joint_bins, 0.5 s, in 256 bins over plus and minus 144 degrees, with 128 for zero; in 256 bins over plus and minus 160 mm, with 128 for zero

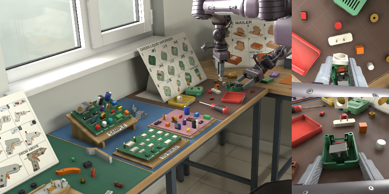R joints 61 48 -121 85 14 27 -125, 450 -85 759, 21 87 -45, 97 -23 -1, 65. L joints 87 12 -108 80 -71 0 38, 489 27 844, 0 0 -100, 86 -51 0, 29. Torso joints 743. Base. Camera -827 1508 1478, 75 -56 -36, -62 -78 -6

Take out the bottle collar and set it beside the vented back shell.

128 128 128 128 128 128 128 129 129 133 122 125 134 132 99 0 128 128 128 128
